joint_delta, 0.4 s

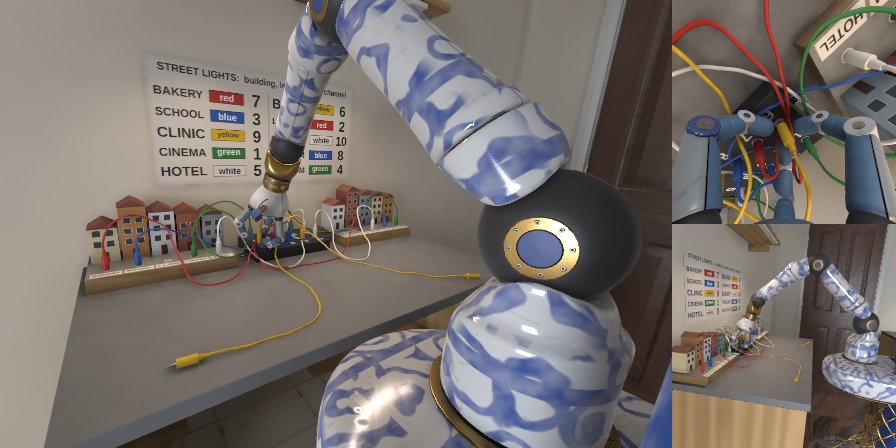R joints -14 40 -21 91 39 35 -48, 661 24 44, 36 12 -92, 88 29 38, 25, tips 0 -21 130, 17 11 133, -17 11 133. Torso joints 492. Base. Camera -41 297 279, 79 -57 -25, -57 -82 4

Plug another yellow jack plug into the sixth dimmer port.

R452556425366407671626499t500501502i500499500m499500500 B500500500
